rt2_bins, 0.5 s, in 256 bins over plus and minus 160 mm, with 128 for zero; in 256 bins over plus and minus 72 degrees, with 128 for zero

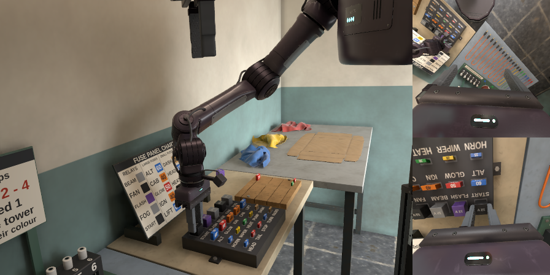R 507 -148 62, 0 0 -100, 61 80 0, 27. L 500 116 514, 0 0 -100, 0 100 0, 110. Base. Camera 578 645 498, -14 -96 -24, -99 16 -5

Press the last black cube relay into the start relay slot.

0 128 128 128 128 129 128 168 127 128 128 128 128 128 0 128 128 128
